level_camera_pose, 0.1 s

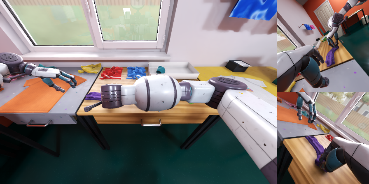R -183 431 384, -10 98 20, -40 -22 89, 0, tips 21 45 154, 31 64 155, 6 63 154. L -455 375 460, 33 94 7, -92 34 -20, 60, tips 21 -18 153, 29 -98 155, 5 -98 155. Base. Head 0 42. Camera 1221, 0 67 74, 100 0 0
R454608346490598520460478589000t500500500i500500500m500500500 L386594365533594507408534480060t500500500i500500500m500500500 B500500500 E500500

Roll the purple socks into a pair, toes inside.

R454605347495599510458489590000t501518494i499487495m500496498 L386594365533594507408534480061
